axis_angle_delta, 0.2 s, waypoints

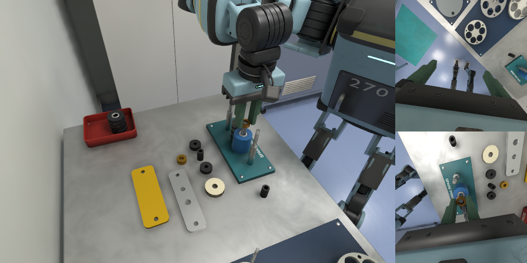R 443 -233 109, 1 0 -100, 87 -50 0, 23. L 483 130 216, 0 0 -100, 0 -100 0, 110. Base. Camera 837 -53 491, -55 -44 -71, -63 77 1

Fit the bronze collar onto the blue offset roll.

right position: 0.0 0.0 -1.3; gripper: 0.0
base: 0.0 0.0 0.0
